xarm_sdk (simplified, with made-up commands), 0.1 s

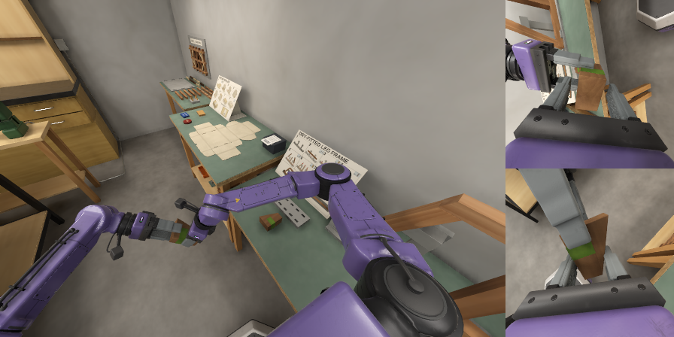R 476 21 193, 29 49 -83, 84 -55 -3, 50. L 497 65 214, -29 -77 -56, 29 49 -82, 67. Base. Head -28 42. Camera 124 -39 759, 66 -35 -67, -47 -88 0
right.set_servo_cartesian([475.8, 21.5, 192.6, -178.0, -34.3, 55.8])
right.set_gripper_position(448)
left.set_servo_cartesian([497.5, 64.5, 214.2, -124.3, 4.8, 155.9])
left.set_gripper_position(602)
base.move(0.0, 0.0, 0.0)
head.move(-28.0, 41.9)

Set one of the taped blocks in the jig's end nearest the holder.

right.set_servo_cartesian([475.6, 21.5, 192.9, -178.0, -34.4, 55.8])
right.set_gripper_position(359)
left.set_servo_cartesian([495.2, 60.4, 210.7, -124.3, 4.8, 156.2])
left.set_gripper_position(240)
